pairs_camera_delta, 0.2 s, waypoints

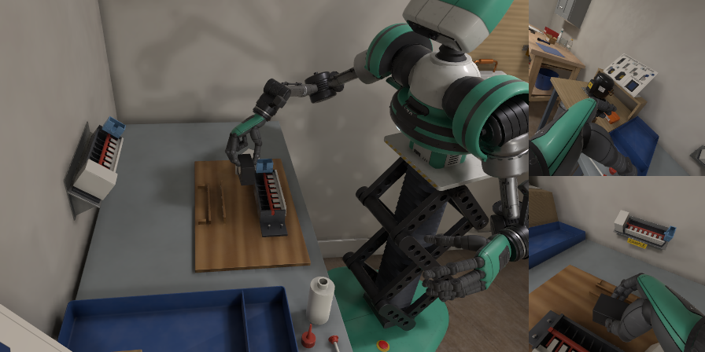R -54 -43 1292, 4 98 20, -98 8 -20, 32, tips 15 22 124, 24 69 125, 7 70 125, -10 43 56, -22 42 51. L 299 147 805, -92 7 38, 31 -44 84, 96, tips 15 12 123, 21 -106 124, 4 -106 125, -13 -107 122, -28 -104 102. Base. Camera 866, 5 -82 -58

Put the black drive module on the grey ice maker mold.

R: position x=+14 y=+14 z=-20 rotation rx=+0.7 ry=-11.8 rz=-8.4 grip=-15 thumb thumb_x=+3 thumb_y=+27 thumb_z=-9 index index_x=-2 index_y=-15 index_z=-4 middle middle_x=-1 middle_y=-14 middle_z=-5 ring ring_x=+0 ring_y=+0 ring_z=+0 little little_x=+0 little_y=+0 little_z=+0 | L: position x=+0 y=+0 z=+0 | base forward=+0 left=+0 turn_left=+0.0
